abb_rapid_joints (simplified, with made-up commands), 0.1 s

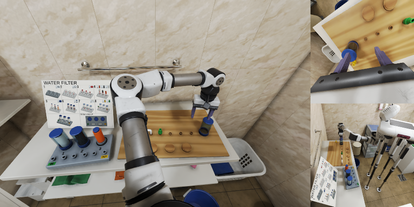R joints -45 110 93 98 70 85 -61, 753 -42 976, -2 1 -100, -17 98 1, 72. Torso joints 624. Base. Head 20 39. Camera 251 29 1427, 73 27 -63, 34 -94 0
MoveAbsJ [-44.8,109.8,93.4,97.5,70.3,85.4,-61.1], v10, fine, tool0;
g_MoveTo 71.9;
Set_torso [624.1];
Set_base [0.0,0.0,0.0];
Set_head [20.1,39.1];

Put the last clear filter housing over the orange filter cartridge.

MoveAbsJ [-39.0,109.6,95.5,93.2,70.3,84.2,-70.2], v300, fine, tool0;
Set_base [-0.2,0.1,0.0];
